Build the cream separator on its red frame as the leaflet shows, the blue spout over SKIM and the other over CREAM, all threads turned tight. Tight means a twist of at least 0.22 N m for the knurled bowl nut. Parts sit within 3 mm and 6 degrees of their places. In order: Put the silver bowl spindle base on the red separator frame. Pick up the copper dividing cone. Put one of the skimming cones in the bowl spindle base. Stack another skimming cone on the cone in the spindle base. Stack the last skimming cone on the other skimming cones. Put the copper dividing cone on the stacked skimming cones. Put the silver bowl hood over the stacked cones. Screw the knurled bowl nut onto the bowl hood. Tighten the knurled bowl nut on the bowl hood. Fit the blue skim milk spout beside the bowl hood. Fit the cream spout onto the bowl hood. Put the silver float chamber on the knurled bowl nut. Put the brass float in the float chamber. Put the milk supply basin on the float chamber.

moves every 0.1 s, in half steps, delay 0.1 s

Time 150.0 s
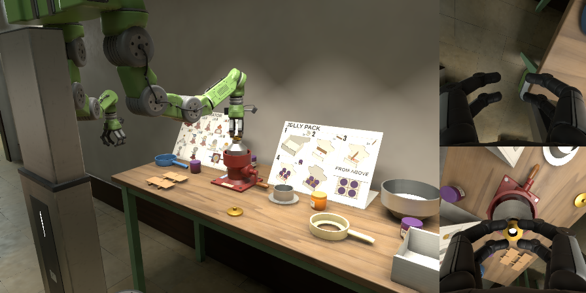C516 R518585589500600500483500401014t518486630i518515630m482514630r482486630e469542532 L357609658500600500590500457036t519526631i518474631m482474631r482526631e359547581

R498500498500602500500i500491495m500492496r500509495
R498500498500612500500
R498500496500614500500t500507497i500489495m500490495r500510495
R498500498500614500500
R498500498500614500500
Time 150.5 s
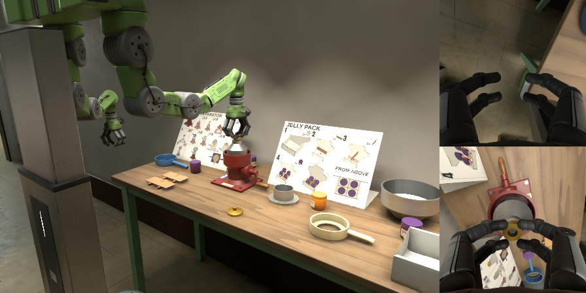C516 R518585589500600500413500450013t519486630i518515630m482514630r482486630e468538531 L357609658500600500590500457036t519526631i518474631m482474631r482526631e359547581

R498500498500614500500
R498500498500614500500
R498500498500614500500e500488500
R498500496500614500500
R498500496502614500500
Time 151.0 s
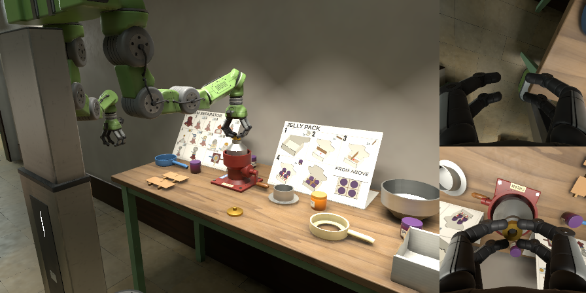C516 R518585589500600500408500540013t519486630i518514630m482513630r482486630e468534531 L357609658500600500590500457036t519526631i518474631m482474631r482526631e359547581

R498500496502614500500
R498500498500614500500
R498500498500614500500
R498500498500614500500
R498500498502614500500
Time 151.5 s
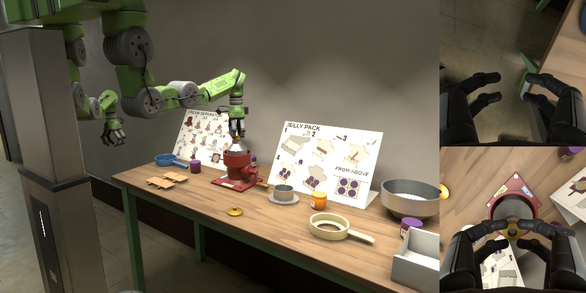C516 R518585589500600500498500600012t519486630i518514630m482514630r482486630e467529531 L357609658500600500590500457036t519526631i518474631m482474631r482526631e359547581

R498500498502614500500e502490500
R498500496500614500500e502500500
R498500498500616500500
R498500498500616500500e502502502 Le500498502
R498500498500614500500
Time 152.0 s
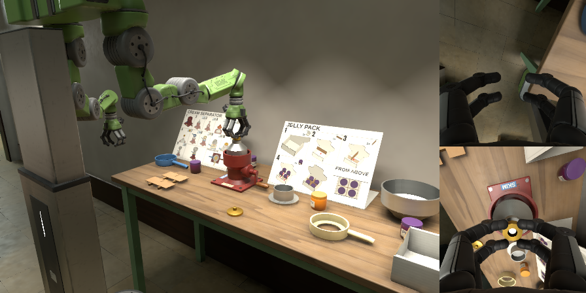C516 R518585589500600500585500553012t519486630i518515630m482514630r482486630e467526530 L357609658500600500590500457036t519526631i518474631m482474631r482526631e359547581

R498500498500614500500
R498500498500614500500
R498500498500614498500
R498500498500614498500
R498500498500612500500
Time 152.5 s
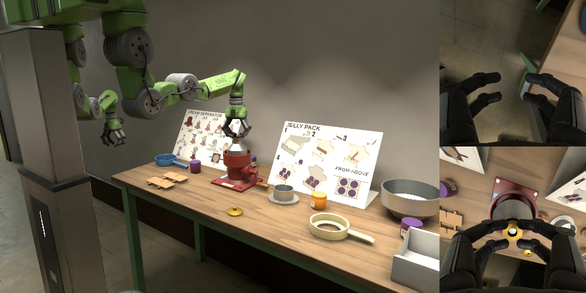C516 R518585589500600500589500454012t519486630i518515630m482514630r482486630e467522530 L357609658500600500590500457036t519526631i518474631m482474631r482526631e359547581

R498500498500596500500
R498500498500574500500
R498500498500544500500
hold
hold
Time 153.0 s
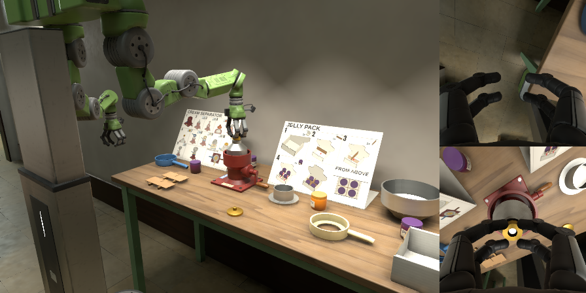C516 R518585589500600500533500405012t519486630i518515630m482514630r482486630e467519530 L357609658500600500590500457036t519526631i518474631m482474631r482526631e359547581

hold
R498500498500498500500t500503498i500494498m500495498r500505498e502508502
R498500498500492500500t500499500i500499500m500499500r500501500
R498500498500480500500i500501500m500501500r500499500
R498500498500462500500t500498500i500502500m500502500r500498500
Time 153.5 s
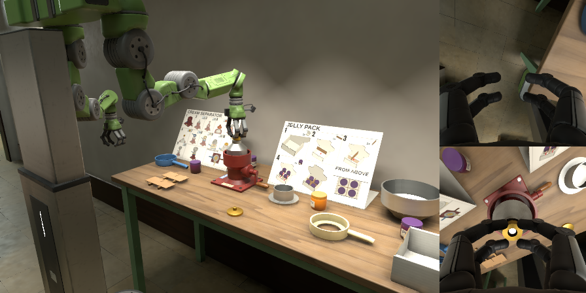C516 R518585588500600500535500406013t519486630i518515631m482513630r482486630e467520530 L357609658500600500590500457036t519526631i518474631m482474631r482526631e359547581

R498500498500430500500t500497500i500503500m500503500r500497500
R498498498500400500500m500503500
R500498498500386500500t500498500
R500498498500384500500r500499500
R500498498500384500500m500501500
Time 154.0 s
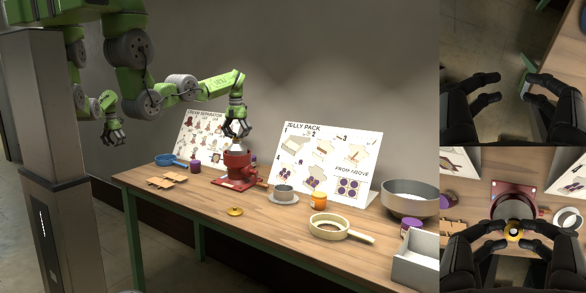C516 R518585589500600500591499458019t519482630i518518631m482517630r482483630e467523530 L357609658500600500590500457036t519526631i518474631m482474631r482526631e359547581

R500500498500382502500
R500500498500382500500
R500498496500384500500
R498498496500384500500
R500498498500384500500
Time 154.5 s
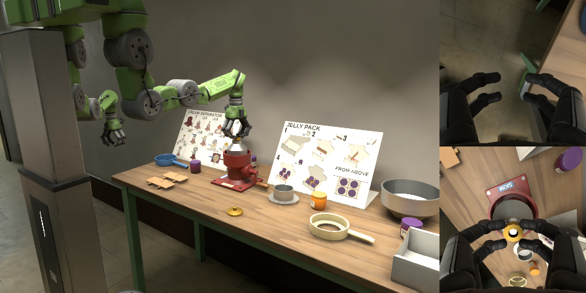C516 R518585589500600500581500558020t519482630i518518631m482517630r482482630e467528530 L357609658500600500590500457036t519526631i518474631m482474631r482526631e359547581

R500500498500384500500
R500500498500384502500
R498500498500384502500
R498498498500382500500
R500498496500382500500
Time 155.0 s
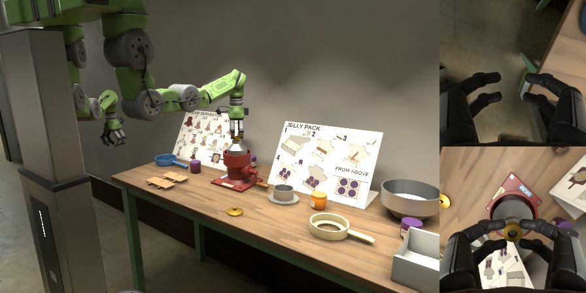C516 R518586589500600500500500600020t519482630i518518631m482518630r482482630e468532531 L357609658500600500590500457036t519526631i518474631m482474631r482526631e359547581

R500500498500384500500
R500500498500384500500
R498500498500384500500
R498498498500384500500
R500498496500384500500
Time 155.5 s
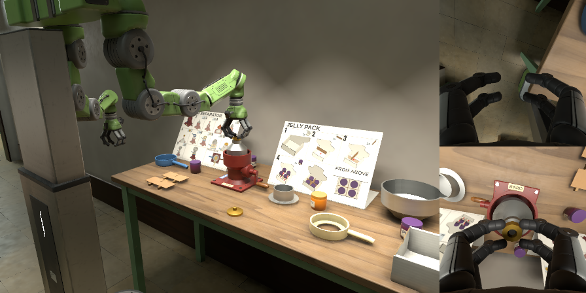C516 R518586589500600500412500548020t519482630i518518631m482518630r482482630e468536531 L357609658500600500590500457036t519526631i518474631m482474631r482526631e359547581

R500498498500384500500
R500500498500384500500
R498500498500384500500
R498498496500382500500
R498498498502382500500
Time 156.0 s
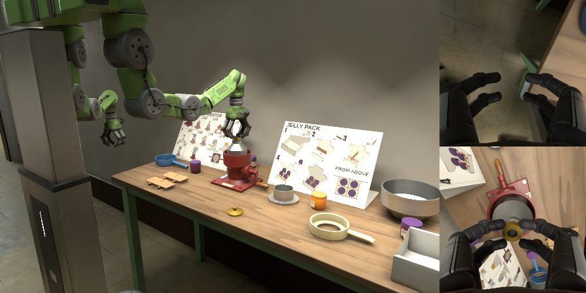C516 R518586589500600500421500439020t519482630i518518631m482518630r482482630e469541532 L357609658500600500590500457036t519526631i518474631m482474631r482526631e359547581

R500500498500386500500
R500500498500404500500
R500498498500426500500
R498498496500458500500
hold
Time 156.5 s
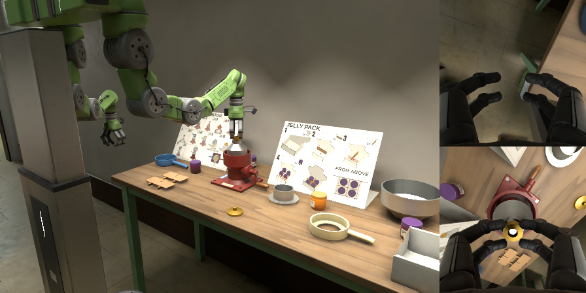C516 R518586589500600500494500400020t519482630i518518631m482518630r482482630e469544533 L357609658500600500590500457036t519526631i518474631m482474631r482526631e359547581

R498498498500498500500
hold
Rt500503500i500497500m500498500r500503500
R500500498500502500500t500501500i500498500m500499500r500502500
R500500498500506500500t500503499i500495498m500495498r500505498
R498500496502510500500t500503500i500497500m500496500r500503500
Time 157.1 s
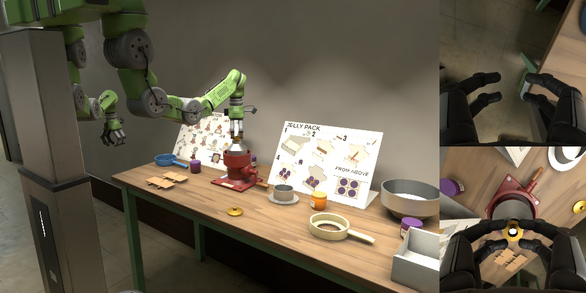C516 R518586589500600499496500400016t519484630i518516631m482516630r482484630e469544533 L357609658500600500590500457036t519526631i518474631m482474631r482526631e359547581

R498498496502514500500t500502499i500496498m500497499r500503499
R498498498500530500500t500503498i500494497m500496498r500505497
R498500498500550500500r500506497
R498498498500578500500i500494496
R498498498500600500500t500504499i500492497m500494498r500507497
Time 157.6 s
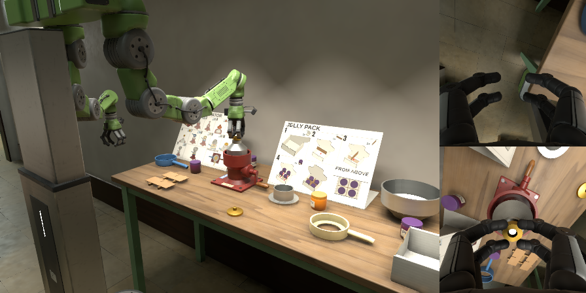C516 R518586589500600500467500406013t519486630i518515630m482513629r482486630e469543532 L357609658500600500590500457036t519526631i518474631m482474631r482526631e359547581

R500498498500610500500t499504498i500492496
R498498498500614500500t499505498i500490496m500493497r500509496
R498498498500614500500t500506497i500489495m500491496r500510495
R498500498500614500500i500489494m500491495
R498500496500614500500t500507496r500511494
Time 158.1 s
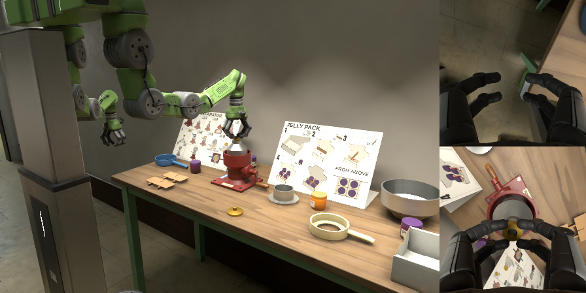C516 R518586589500600500403500477012t519486630i518514631m482513630r482486630e468539531 L357609658500600500590500457036t519526631i518474631m482474631r482526631e359547581

R498500496500614500500
R498500496500614500500e500488500
R498500496500614500500
R498500496500614500500
R498500496500614500500
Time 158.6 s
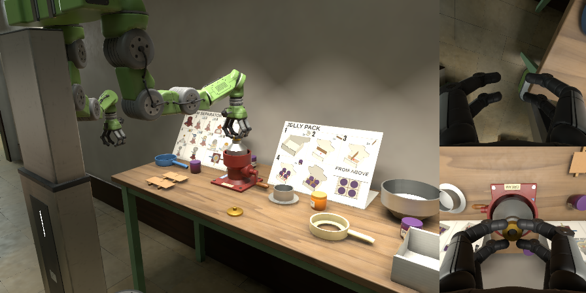C516 R518586589500600500424500565012t519486630i518514631m482513630r482486630e468534531 L357609658500600500590500457036t519526631i518474631m482474631r482526631e359547581

R498500498500614500500t499506497m500492496r500510495
R498500498500614500500
R498500496500614500500i500490495
R498500496502614500500
R498500498502614500500e500490500
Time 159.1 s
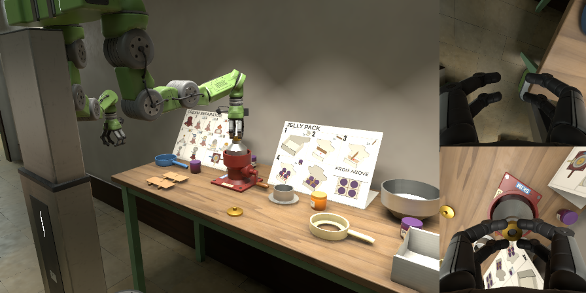C516 R518586589500600500527500596012t519486631i518514631m482513630r482486630e468529530 L357609658500600500590500457036t519526631i518474631m482474631r482526631e359547581

R498500498500614500500t500506497r500509496
R498500498500616500500
R498500498500614500500i500491495m500493497
R498500498500614500500t500505497
R498500498500614500500r500508496
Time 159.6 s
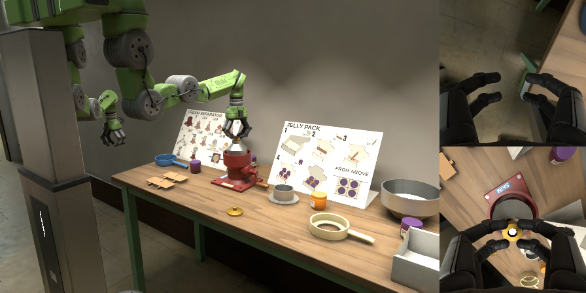C516 R518586589500600500597500526012t519486631i518514631m482513630r482487631e467524530 L357609658500600500590500457036t519526631i518474631m482474631r482526631e359547581

R498500498500614500500t500504497i500492496m500494497r500507496
R498500498500614500500
R498500498500614498500t499504498
R498500498500612498500
R498500498500596500500
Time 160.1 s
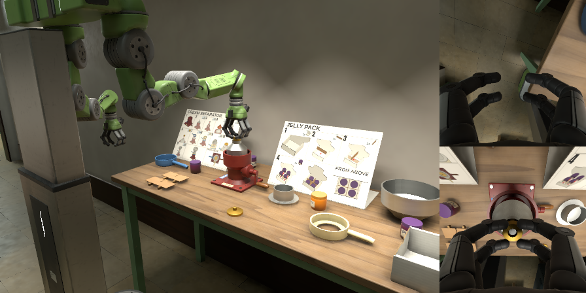C516 R518586589500600500572500430012t519486630i518514631m482513630r482487631e467520530 L357609658500600500590500457036t519526631i518474631m482474631r482526631e359547581

R498500498500574500500
R498500498500542500500
R498500498500516500500
hold
hold
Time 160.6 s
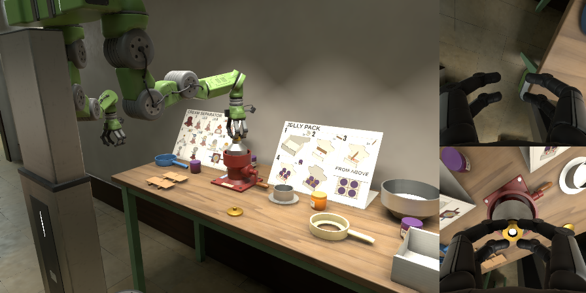C516 R518586589500600500534500406012t519486630i518514631m482513630r482487631e467520530 L357609658500600500590500457036t519526631i518474631m482474631r482526631e359547581

R498500498500498500500t500503498i500494497m500496498r500505497
R498500498500494500500t500501499i500498499m500498499r500502499
R498498498500480500500t500499500i500501500m500501500r500499500
R498498498500460500500t500498500m500502500
R498500498500430500500t500497500i500502500m500503500r500498500
R498500498500402500500t500497500i500503500m500503500r500497500
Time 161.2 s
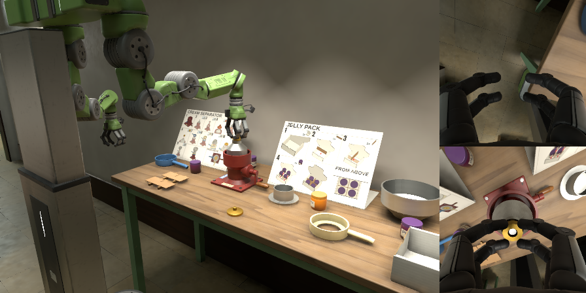C516 R518586589500600500547500412014t519486630i518515631m482514630r482486631e467521530 L357609658500600500590500457036t519526631i518474631m482474631r482526631e359547581

R498498498502388500500i500503500r500497500
R500498498500386500500
R500498498500386500500t500499500m500501500
R500498498500386500500r500499500
R500498498500386500500i500500499
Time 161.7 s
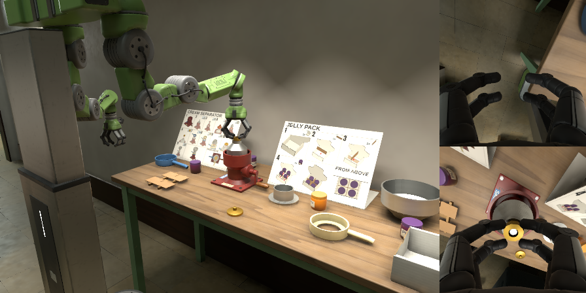C516 R518586589500600500599500489020t519483630i518519631m482517630r482483631e467525530 L357609658500600500590500457036t519526631i518474631m482474631r482526631e359547581

R500500496500386500500
R498500496500386500500i500499500
R498500498500386500500
R498498498500386500500
R500498498500386500500
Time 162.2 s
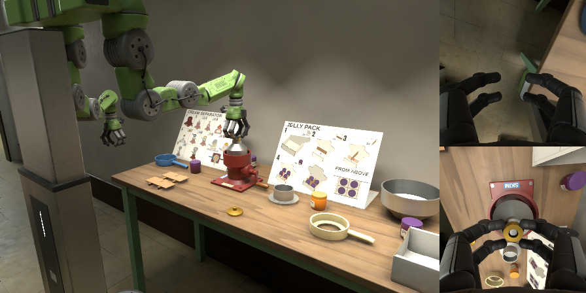C516 R518586589500600500560500580020t519482630i518518631m482517630r482482631e467529530 L357609658500600500590500457036t519526631i518474631m482474631r482526631e359547581

R500500496500386500500
R500498498500386500500
R498500498498384500500
R498500498498384500500
R498498498500386500500
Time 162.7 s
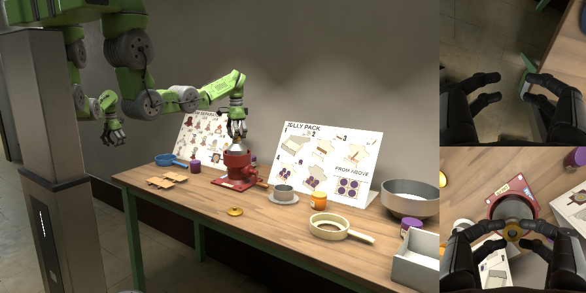C516 R518586589500600500462500592020t519482630i518518631m482517630r482482631e468534531 L357609658500600500590500457036t519526631i518474631m482474631r482526631e359547581

R500498498500386500500
R500498496500386500500
R498500498500386500500
R498500498500386500500
R498498498500386500500
